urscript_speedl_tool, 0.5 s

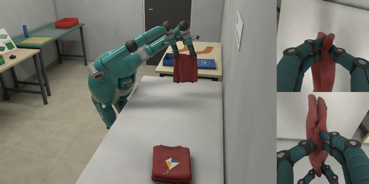R 270 665 1868, 33 94 -2, 10 -1 99, 1, tips 0 -18 144, 12 1 145, -12 1 146. L 389 659 1844, 34 94 -4, -12 0 -99, 2, tips 0 15 145, 12 -4 147, -12 -3 148. Base. Camera 997, -2 46 89, 100 4 0

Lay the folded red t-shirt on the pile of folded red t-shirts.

speedl(in_tool([0.000, 0.000, 0.000, 0.00, 0.00, 0.00]), a=5) # right
rq_move(255) # right
set_thumb([0.000, 0.000, 0.000]) # right
set_index([0.000, 0.000, 0.000]) # right
set_middle([0.000, 0.000, 0.000]) # right
speedl(in_tool([0.000, 0.000, 0.000, 0.00, 0.00, 0.00]), a=5) # left
rq_move(255) # left
set_thumb([0.000, 0.000, 0.000]) # left
set_index([0.000, 0.000, 0.000]) # left
set_middle([0.000, 0.000, 0.000]) # left
set_base([0.038, -0.057, 0.000])
